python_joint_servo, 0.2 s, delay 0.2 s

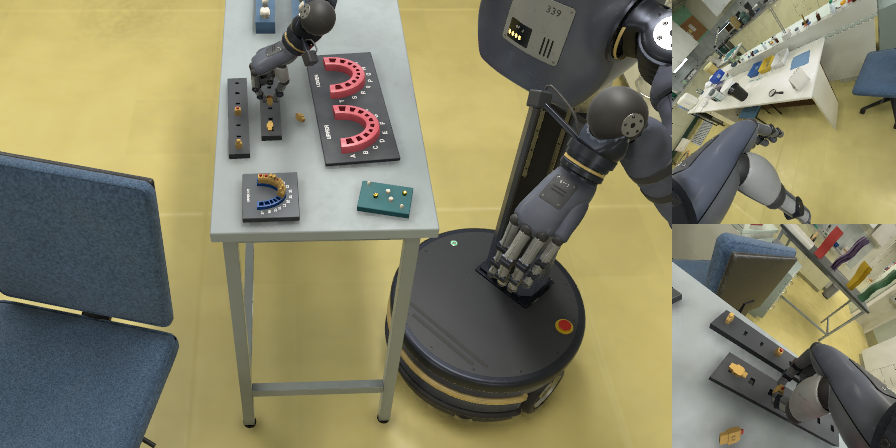R joints 43 94 -82 127 23 -60 104, 367 -458 43, 0 0 -100, 76 -65 0, 2, tips 16 34 124, 16 58 125, 7 44 63, -10 41 57, -22 41 52. L joints 60 48 -24 112 56 -108 34, 534 297 334, 0 0 -100, -100 0 0, 96, tips 15 12 123, 21 -106 124, 4 -106 125, -13 -107 122, -28 -104 102. Torso joints 746. Base. Camera 1223 611 1178, -47 -46 -75, -73 69 3
right.servo_j([0.746, 1.639, -1.430, 2.223, 0.396, -1.044, 1.819])
right.gripper.move(0.002)
right.move_thumb(0.016, 0.034, 0.124)
right.move_index(0.016, 0.058, 0.125)
right.move_middle(0.007, 0.044, 0.063)
right.move_ring(-0.010, 0.041, 0.057)
right.move_little(-0.022, 0.041, 0.052)
left.servo_j([1.041, 0.844, -0.416, 1.962, 0.971, -1.878, 0.595])
left.gripper.move(0.096)
left.move_thumb(0.015, 0.012, 0.123)
left.move_index(0.021, -0.106, 0.124)
left.move_middle(0.004, -0.106, 0.125)
left.move_ring(-0.013, -0.107, 0.122)
left.move_little(-0.028, -0.104, 0.102)
torso.move(0.746)
base.move(0.000, 0.000, 0.000)

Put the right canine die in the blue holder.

right.servo_j([0.818, 1.593, -1.334, 2.292, 0.541, -1.297, 1.858])
right.gripper.move(0.000)
right.move_thumb(0.017, 0.038, 0.123)
right.move_index(0.017, 0.054, 0.123)
right.move_middle(0.007, 0.045, 0.064)
right.move_ring(-0.010, 0.043, 0.058)
right.move_little(-0.022, 0.042, 0.052)
left.servo_j([1.042, 0.843, -0.417, 1.960, 0.970, -1.878, 0.594])
